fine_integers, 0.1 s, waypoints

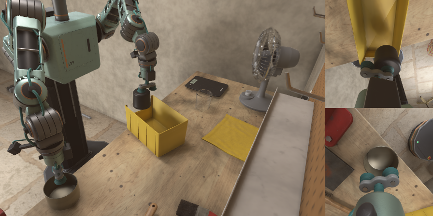R 560 -496 115, -1 0 -100, -87 49 1, 40. L 576 -61 207, 1 -1 -100, -56 -83 0, 0. Camera 1047 -749 681, -41 72 -56, 85 52 4
55961,-49575,11519,15725,-27053,-55,4000,57614,-6146,20735,30000,-9258,193,0

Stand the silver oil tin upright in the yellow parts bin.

55941,-49600,10519,15555,-27226,-20,0,57354,-5746,19735,30034,-9262,259,0
